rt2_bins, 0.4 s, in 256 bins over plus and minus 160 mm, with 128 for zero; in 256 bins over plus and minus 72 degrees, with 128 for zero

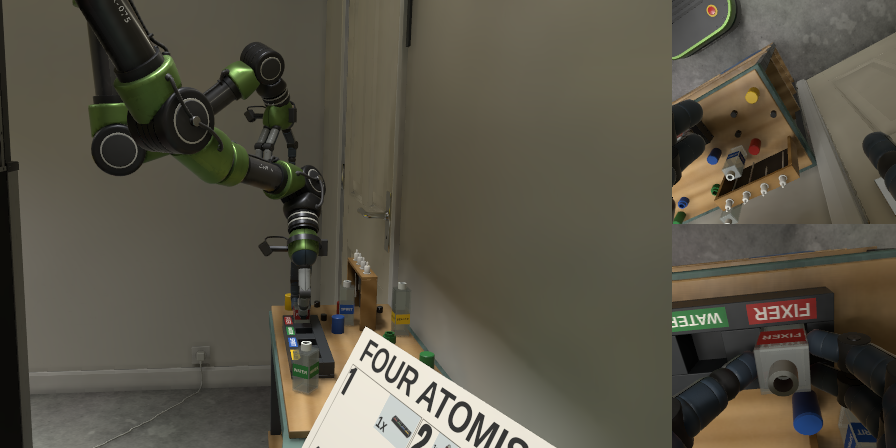R 455 81 892, 0 0 -100, 2 100 0, 27, tips 0 -22 145, 12 21 146, -12 21 146. L 424 340 1141, 0 1 -100, 58 82 0, 99, tips 0 59 146, 12 -57 147, -12 -57 147. Base. Camera 330 -1088 1251, 16 97 -16, 99 -15 3

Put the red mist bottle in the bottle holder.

0 128 128 127 128 128 128 232 128 128 128 128 128 128 128 128 128 128 128 128 128 128 128 53 128 128 128 128 128 128 128 128 128 128 128 128
